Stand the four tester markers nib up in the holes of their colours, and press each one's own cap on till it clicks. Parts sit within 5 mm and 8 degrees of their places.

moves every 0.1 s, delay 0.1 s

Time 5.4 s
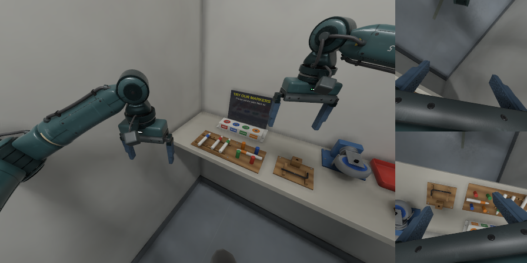C534 R564554341500600501401500514110e606511278 L463576330500600501401500514110e400554305 E508535

hold
B503498496
B510493485
B520486471
B530479456
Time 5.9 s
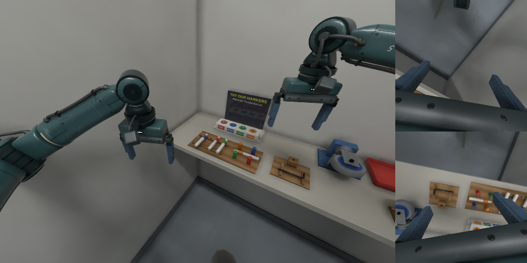C534 R564554341500600501401500514110e605511279 L463576330500600501401500514110e398554304 E508535

B538473444
B543468435
B547465429
B549463426
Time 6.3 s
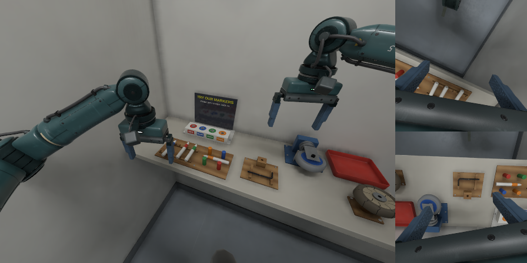C534 R564554341500600501401500514110e603511279 L463577330500600501401500514110e396554300 E508535

B549463426
B547465429
B542468435
B536473445
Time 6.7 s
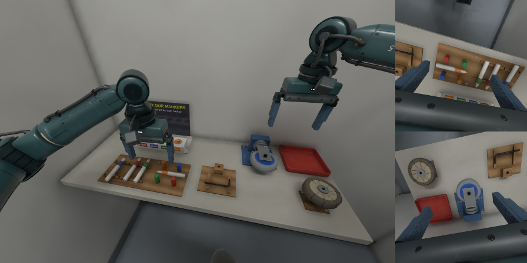C535 R564555341500600501401500514110e603511278 L463577330500600500401500514110e396554300 E508535

B528479457
B519486471
B510494485
hold
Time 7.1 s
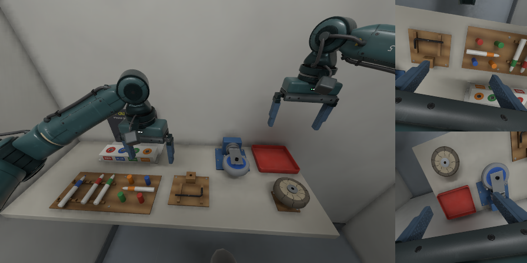C535 R564555341500600501401500514110e605511278 L463577330499600500401499514110e398554304 E508535

hold
hold
hold
hold
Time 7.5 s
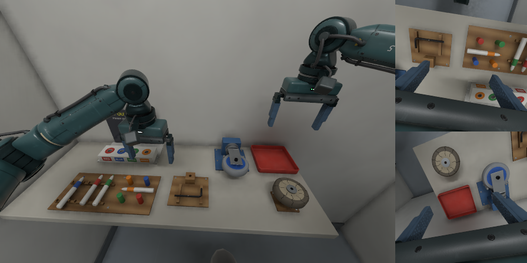C534 R564554341500600501401500514110e606511278 L463576330500600501401500514110e400554305 E508535

hold
hold
E512502
E538506
E572511
